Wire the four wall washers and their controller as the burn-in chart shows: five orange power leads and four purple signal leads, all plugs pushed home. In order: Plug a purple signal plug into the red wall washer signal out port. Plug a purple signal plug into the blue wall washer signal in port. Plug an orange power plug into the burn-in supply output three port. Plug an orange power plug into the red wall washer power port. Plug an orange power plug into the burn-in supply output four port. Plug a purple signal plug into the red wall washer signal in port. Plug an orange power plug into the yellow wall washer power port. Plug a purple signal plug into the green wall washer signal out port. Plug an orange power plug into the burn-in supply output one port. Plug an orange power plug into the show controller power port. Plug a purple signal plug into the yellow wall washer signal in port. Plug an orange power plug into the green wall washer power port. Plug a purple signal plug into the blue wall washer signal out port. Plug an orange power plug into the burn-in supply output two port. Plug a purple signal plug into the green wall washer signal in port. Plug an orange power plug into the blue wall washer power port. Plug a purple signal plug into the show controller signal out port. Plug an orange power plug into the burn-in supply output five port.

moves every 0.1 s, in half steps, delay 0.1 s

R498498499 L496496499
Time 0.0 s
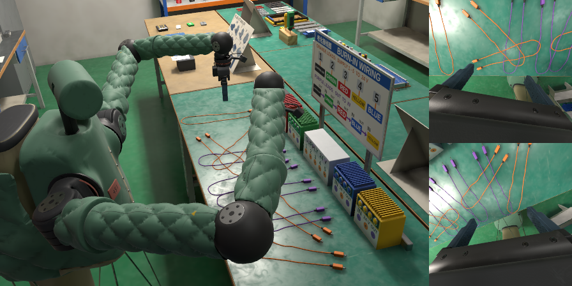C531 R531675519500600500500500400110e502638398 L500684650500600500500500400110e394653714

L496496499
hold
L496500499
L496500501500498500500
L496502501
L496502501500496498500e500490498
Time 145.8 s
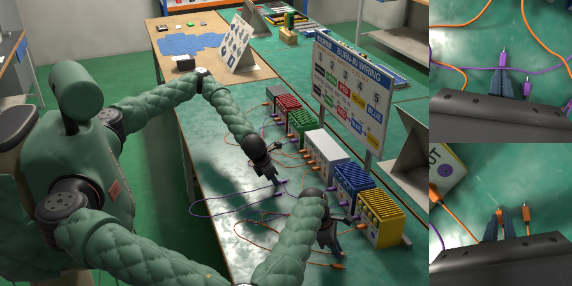C531 R582752485541591488473500404013e499678383 L545752581540591511527500404002e471681688

L491480496489500538500
L488482495489500538500
L484480496489500538500
L483478496489500538500
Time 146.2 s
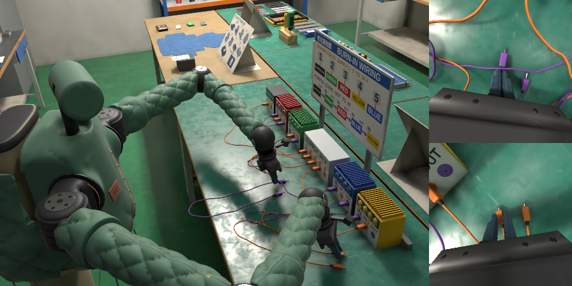C531 R582752485541591488473500404013e499678383 L543749581515599504527500404002e472680687

L478478495489500538500
L476480494491500539500e522500482
L471480491491500539500e522500482
L467482490491500537500e519502485
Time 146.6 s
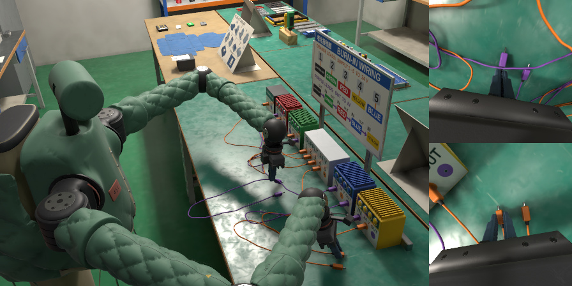C531 R582752485541591488473500404013e499678383 L540746580492600498527500404002e474680686

L462482489488500536500
L458484490491500531500
L460486489493500522500
L463494491497500511500
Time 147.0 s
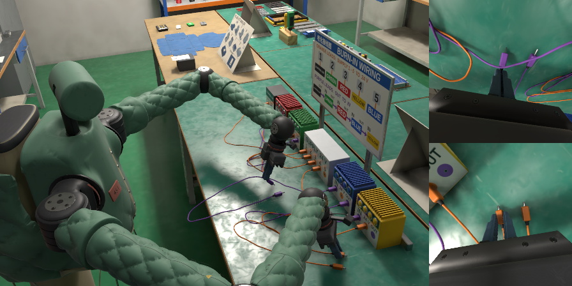C531 R582752485541591488473500404013e499678383 L532742578465593490527500404002e475680684

L473496492499500504500
L484498496
L493498498
hold
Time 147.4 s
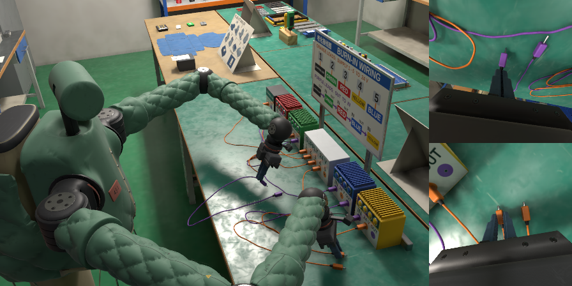C531 R582752485541591488473500404013e499678383 L527742577462592489527500404002e474681685

hold
L498496499
L497498497501500498500
L493502496504500484500
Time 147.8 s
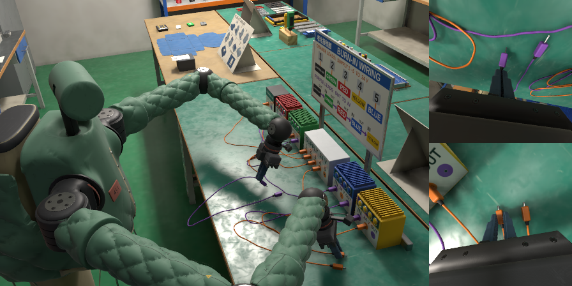C531 R582752485541591488473500404013e499678383 L527742577462592489527500404002e474681685

L489508497507500471500
L485510498512500464500
L483512496511500462500
L484512494511500462500
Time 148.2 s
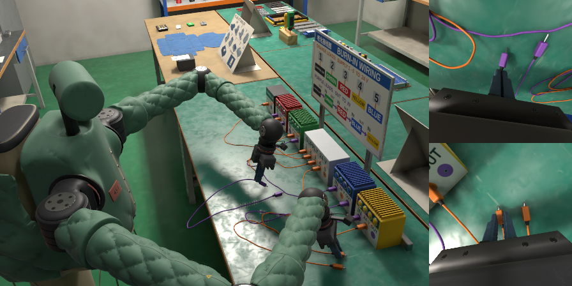C531 R582752485541591488473500404013e499678383 L525744577481598495527501404002e471680688

L484514496511500460500e491496506
L486514495511500462500
L486514495511500462500
L488514495509500463500
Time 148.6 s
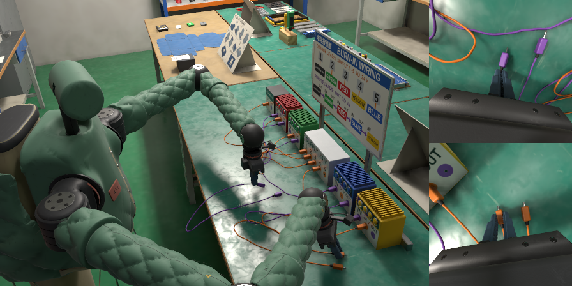C531 R582752485541591488473500404013e499678383 L522748576508600503527501404002e469679690

L489512497509500463500
L491514498511500462500
L493514498512500464500
L495508497506502476500
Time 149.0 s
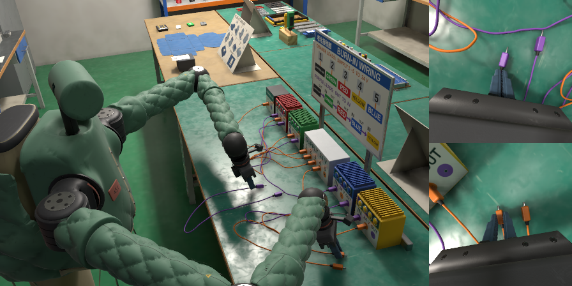C531 R582752485541591488473500404013e499678383 L521751576534594510527500404002e468683690

L498502499502500491529
hold
hold
hold
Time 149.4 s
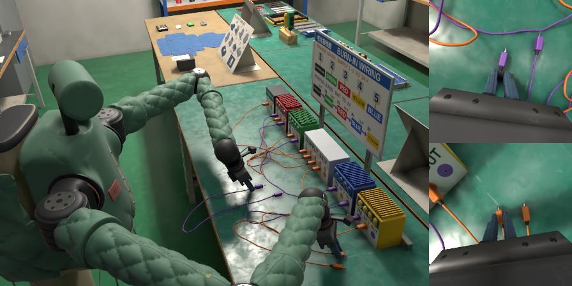C531 R582752485541591488473500404013e499678383 L521752575541591511527500404031e468683690

L498492499
L498476499e504486499
L501458498e505480497
L515442500502502500500e504470501
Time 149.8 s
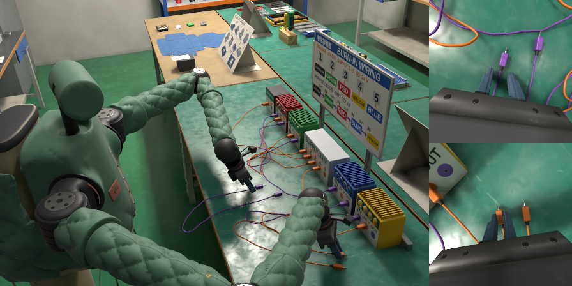C531 R582752485541591488473500404013e499678383 L521750576540591511527500404031e468681690

L524440504
L531450507500502500500
L529466507500502500500
L516484504
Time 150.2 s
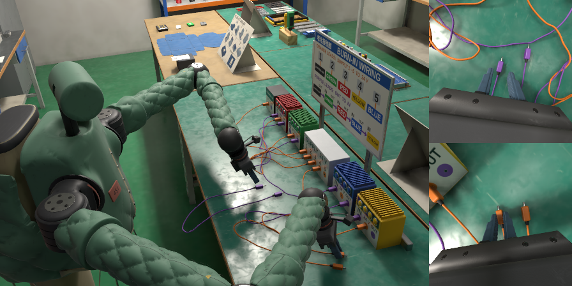C531 R582752485541591488473500404013e499678383 L526740577540591511526500403031e467676690

L504492501
hold
hold
L502512500500502500500
L504528501500504500500
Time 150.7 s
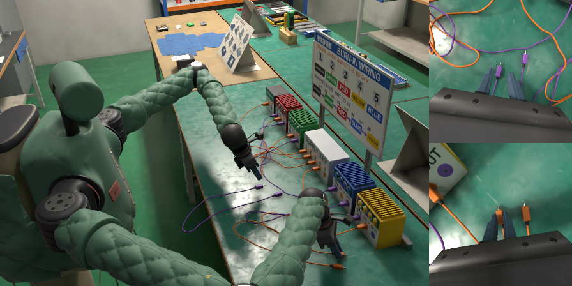C531 R582752485541591488473500404013e499678383 L527739577541591511525500403031e467676691

L504544501500506500500
L504548501500506498500e503520497
L502544500
L500532500
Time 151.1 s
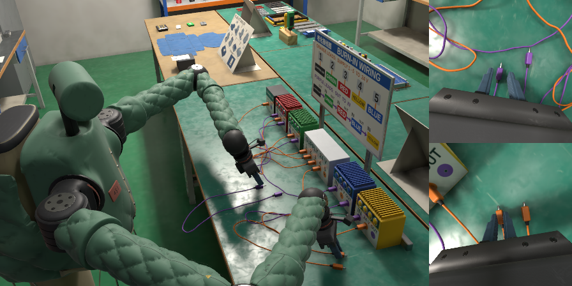C531 R582752485541591488473500404013e499679383 L529748578541591509522500402031e467680691

L498520499
L498508499
L498502499
hold
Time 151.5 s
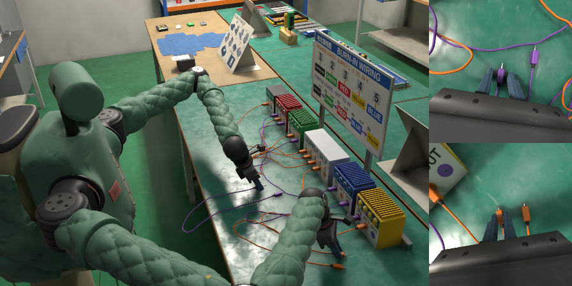C531 R582752485541591488473500404013e499678383 L529752578541591509522500402031e467682691

L498498499500500500469
L500496498
hold
hold
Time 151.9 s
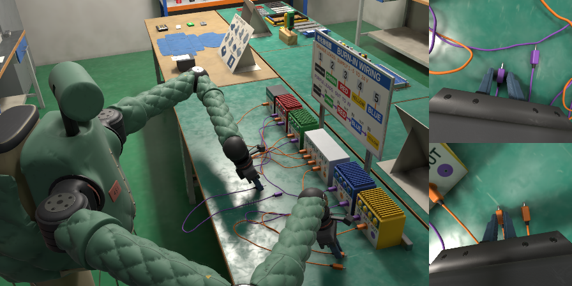C531 R582752485541591488473500404013e499679383 L529752578541591509522500402013e467682691

hold
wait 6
R498482499 L498472499
R496464501 L499446502
R494446510500496500500e504478507 L502418518
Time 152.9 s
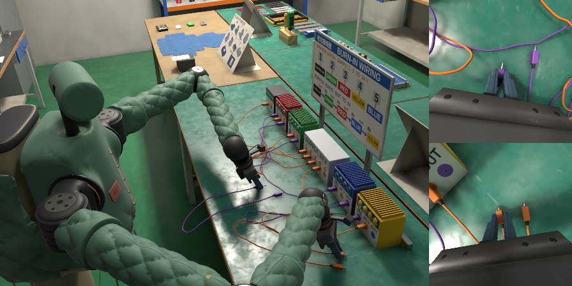C531 R582751485541591488473500404013e499677382 L529749578541591509522500402013e466680691

R493438522500492500500 L505410538
R495444538500488500500 L510424565
R499458552500484500500 L516448587
R503472563500484500500e528490545 L521474600
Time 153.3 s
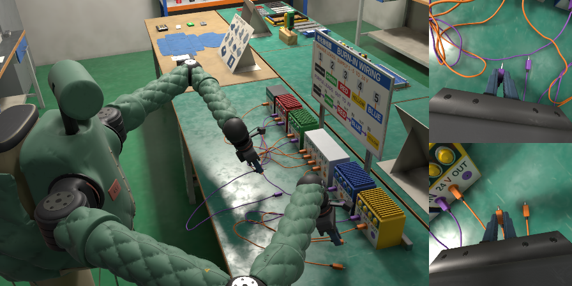C531 R581740491541591491479500402013e501672386 L531734588541591509522500402013e454674699

R505480569500484500500e531492550 L524486605e421498538
R505490569500484500500e532504552 L522494606e424500533
R504494567502482500500e529508550 L520494604e429502528
R505498569502482500500e531510556 L518496607
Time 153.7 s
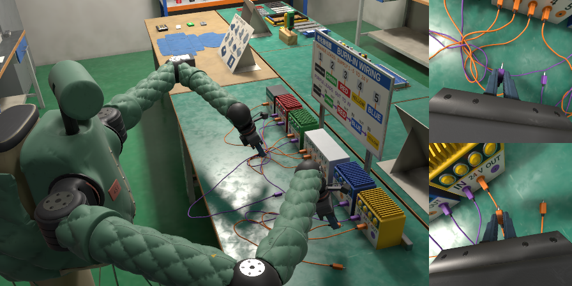C531 R582737505542591496490500400013e507671395 L536732609541591509521500402013e437674707

R503498569502484500500e528508555 L520494606
R503498569500484500500e530510561 L522494606
R505500569500484500500e527512559 L526500603
R507496568502482500500e525506558 L533498601
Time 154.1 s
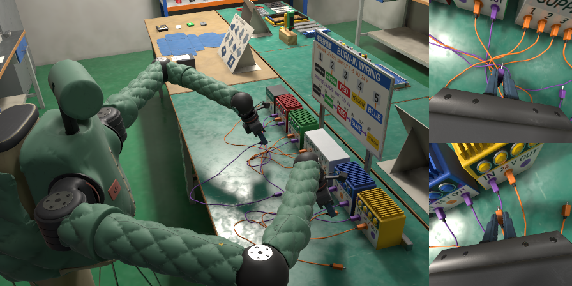C531 R584737520542591501502500400013e512671405 L540732632541591509521499402013e423675712

R507498568502482500500 L538506602
R507496568500484498500 L546510594
R511496567500484498500 L553514590
R515500560500486500500 L558516576e527496491
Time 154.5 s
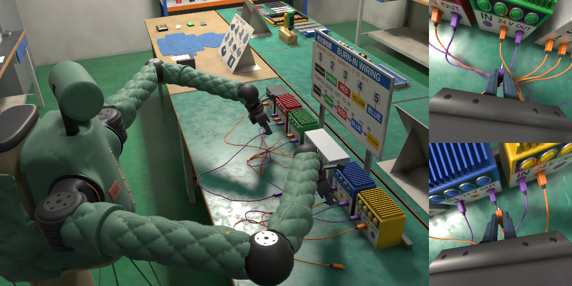C531 R585737535542591506514500401013e516672416 L549734652541591508521499402013e419677713

R519500553502488500500 L562514565
R522498538502492500500 L554508542
R521498519 L541504525
R512494507 L523498509
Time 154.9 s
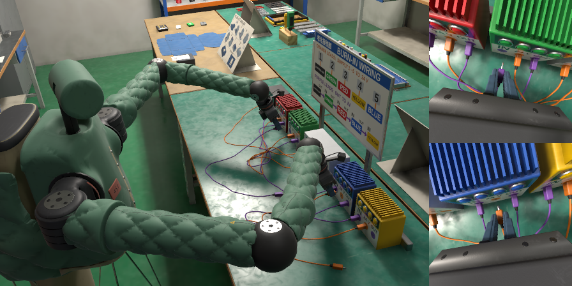C531 R590738544541591509522500402013e518673423 L561738665541591509522500402013e424677711

hold
hold
hold
hold
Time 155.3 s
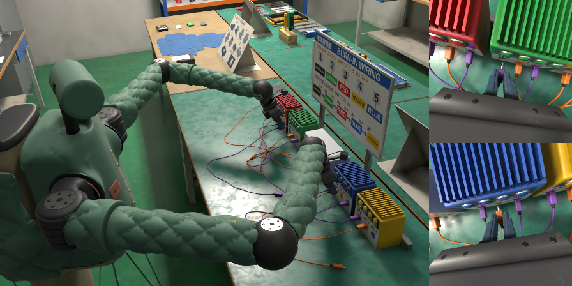C531 R591737545541591510522500402013e518673424 L563738665541591509522500402013e424677711

hold
hold
hold
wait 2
R500512498 L500510498
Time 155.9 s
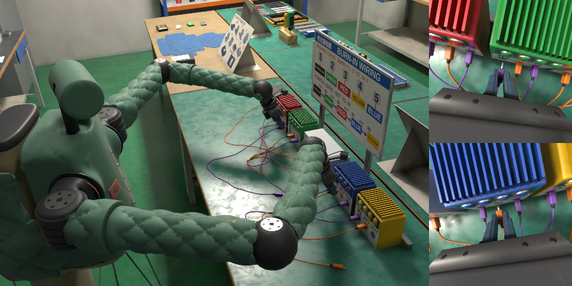C531 R591738545541591510522500402013e518673424 L563738665541591509522500402013e424677711

R500524498500500498500 L501522498
R500532498e506522515 L504528499
R500524498e504516516 L504522499
R502512500 L502512500
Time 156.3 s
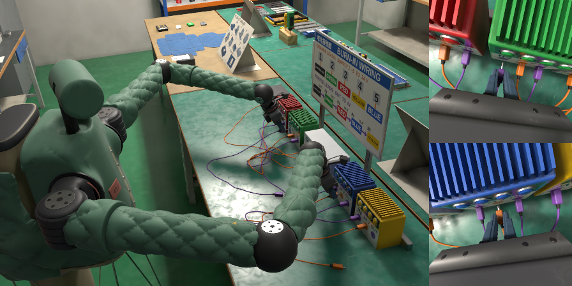C531 R592743545542590509522500402013e519676424 L564743666541591509522500402013e426677711

R504506499 L504506499
R509496502 L510494500
R513498501 L515496500
R515496502 L519496501
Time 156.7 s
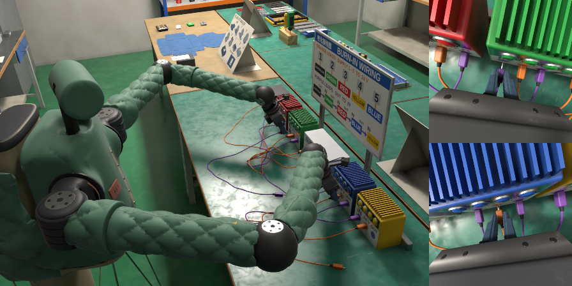C531 R593744546542590509522500402013e519676425 L566744666541591509522500402013e427678711

R517498502 L521496503
R521498503 L521496503
R521498503 L523496502
R519498503 L519496503
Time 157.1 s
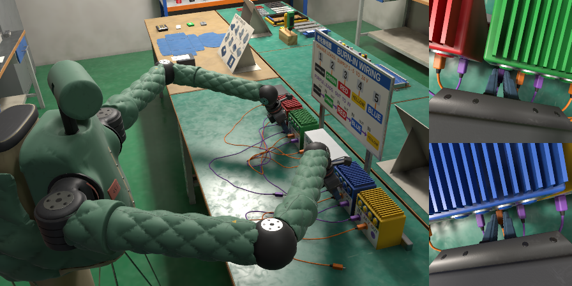C531 R595744546540591509522500402013e519677428 L569744667540591509522500402013e431678709

hold
hold
R504498499 L502496500
R495498497 L495496497
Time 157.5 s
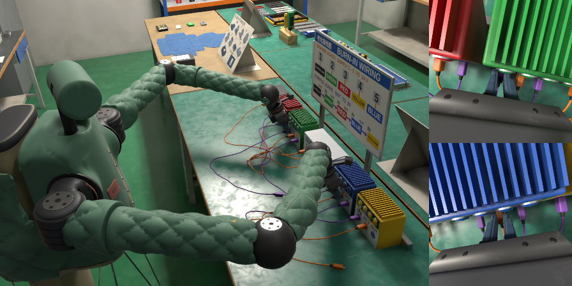C531 R595744546540591509522500402013e519677428 L570744667540591509522500402013e431678709

L493496496
R495498497
L495496497
L495496497500500500500
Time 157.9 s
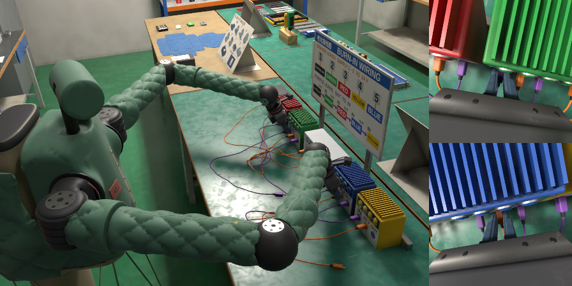C531 R595744546542590509522500402013e519677426 L570744667542590509522500402013e430678710

R495498497500500500518 L495496497500500500518
hold
hold
hold
R498492499 L495492497
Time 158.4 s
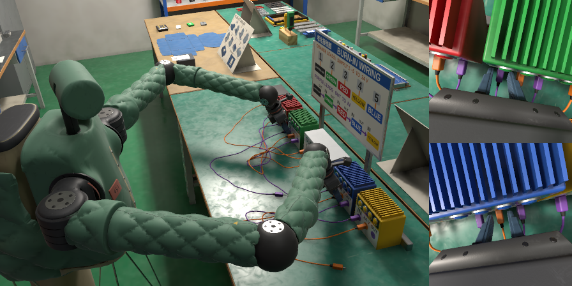C531 R595744546542590509522500402031e519677426 L569744667542590509522500402031e429678710

R491480496e502494510 L488476493e513502495
R483466490e498486499 L479458481e504490499
R474454471500506500500e496480483 L469448452500504500500e503486497
R471452450500512500500e490482468 L464448422500510500500e514488497
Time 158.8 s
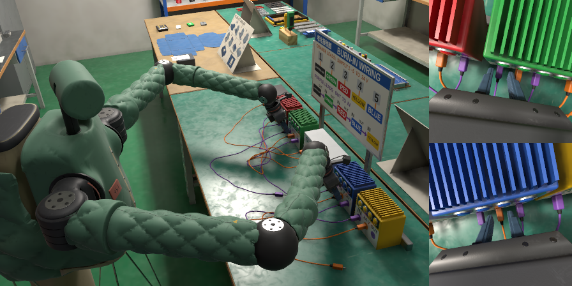C531 R593740545542590509522500402031e518674423 L566739664541591509522500402031e427676710

R473462433500514500500e487486456 L467466401500512500500e526494489
R477476425500516500500e484496451 L473484391500514500500
R482488420500518502500e481498449 L479494390500514500500
R486494419500518502500e482500451 L479498390500512502500e553500481
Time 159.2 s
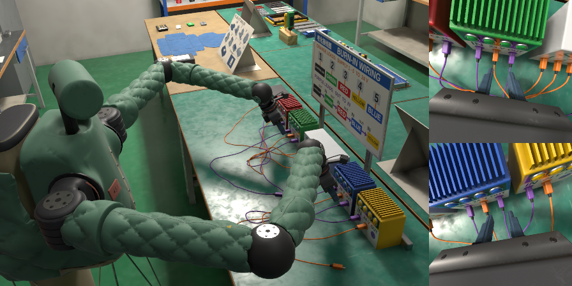C531 R588734531543590505511500401031e514670411 L560734644542590505513500401031e431676709

R486496419500516500500e480502451 L479498390500512502500e557496482
R484496418500516500500e480502451 L478494388500514500500e556494478
R484500418500518500500 L477498390500514500500e560498475
R485496417500518500500 L479496390500512500500
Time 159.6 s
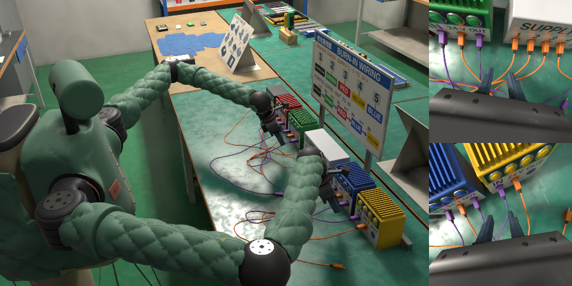C531 R585734515543590500499500400031e509669399 L556734622542591502504500400031e441674705

R485496417498516500500 L478496388500512500500
R485496417498516500500e474500453 L478496388498512500500
R484500419500518500500e475498459 L479498390498514500500
R485500417500518500500 L479498390500514500500
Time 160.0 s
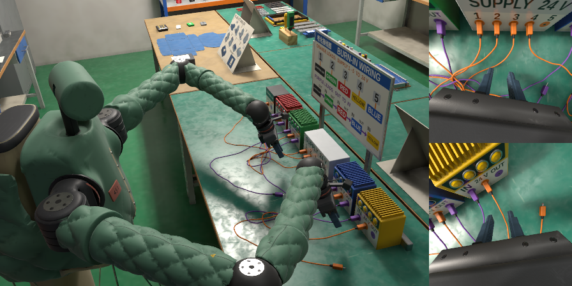C531 R583734498542590495487500401031e502669387 L552734600542591498496500400031e453674699

R484504418500518502500 L478500388500514500500
R486506419500516502500 L479502390500512500500e578502450
R485510425500516500500 L480510396500512500500e576502448
R487514433500514500500 L483514407500510500500e568506452
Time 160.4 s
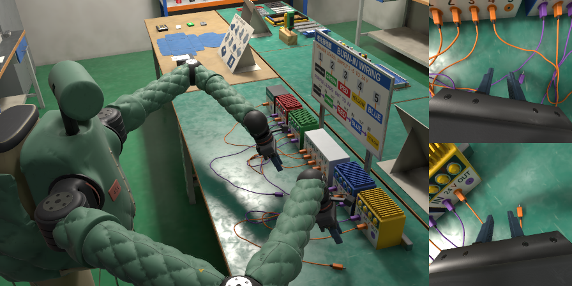C531 R580735482541591490475500403031e495671377 L548735577542591495486500401031e468674690

R489514447500510500500 L484516428500508500500e555510457
R493512463e488514484 L488516451
R495508481500502500500 L491510473
R499494494 L498496490498502500500
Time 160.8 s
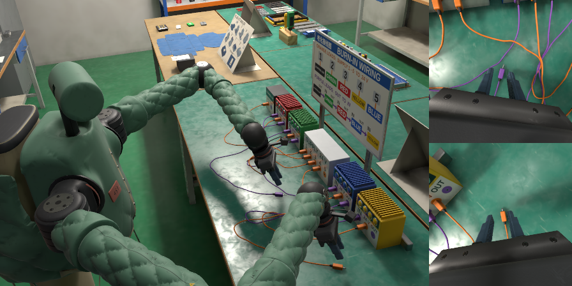C531 R578739472540591488470500405031e491671372 L546738564542591493482501402031e476674684

hold
hold
hold
hold
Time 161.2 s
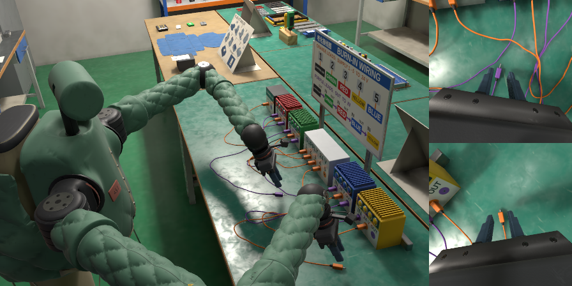C531 R578738472540591487469500405031e491672371 L546738564541591492481500402031e476674684

hold
R498498500
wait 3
R496512501 L498512499500502500492
R495528503500498500500 L496530499500504500500
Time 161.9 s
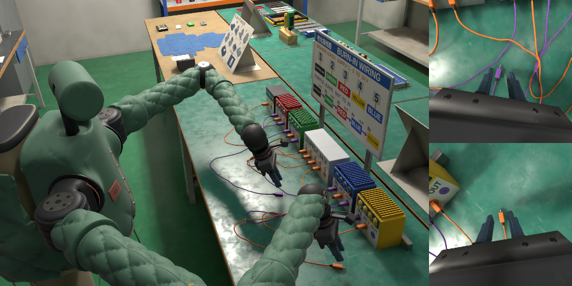C531 R578739472540591487469500405031e491672372 L546738564541591492481500402031e476675684

R493546506500496500500 L496546499500506500500
R495548503500496500500 L498550499500508498500
R496544501e511524512 L498546499
R496532501e511514512 L496532499
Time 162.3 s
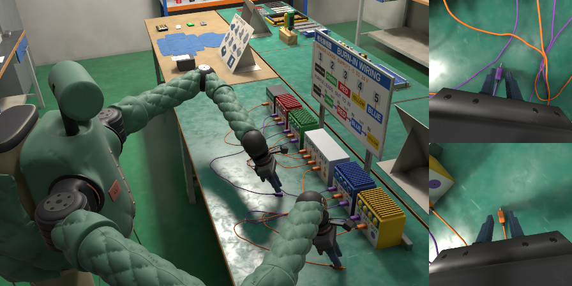C531 R578748473540591488471500404031e491677372 L546748564541591490476500403023e475680684

R496518501e511508510 L498516499
R498510499e507514511 L498510499
hold
hold
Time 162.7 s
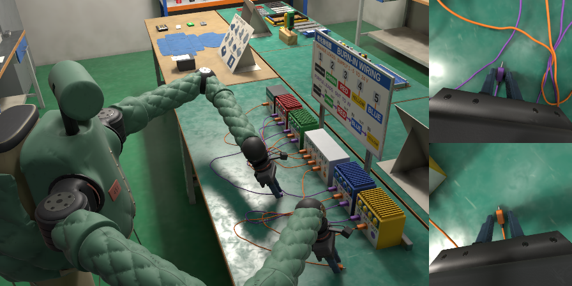C531 R578752473540591488471500404031e492678373 L545752563541591490476500403023e476681684

R498498499
R498498499500500500469 L498498500502500500477
hold
L498496499500500500500
L498496499
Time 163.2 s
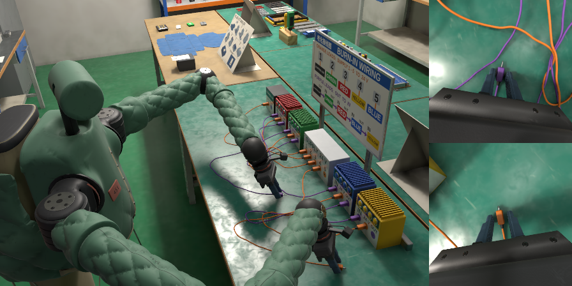C531 R578752473540591488471500404014e492678373 L545752564541591490476500403013e476681684

hold
hold
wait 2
R496482501 L496472501
R495464503 L493444504
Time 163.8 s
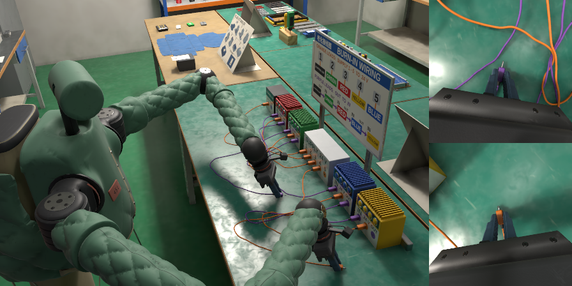C531 R577752473540591488471500404013e492677372 L545752564541591490476500403013e475681684

R493446512500498500500 L488416517500496500500
R493440522500494500500e507494511 L484408537500494500500e472462521
R494444541500492500500e521476526 L484422566500492500500e448466538
R495456553500490500500 L483446589500492500500e431482546
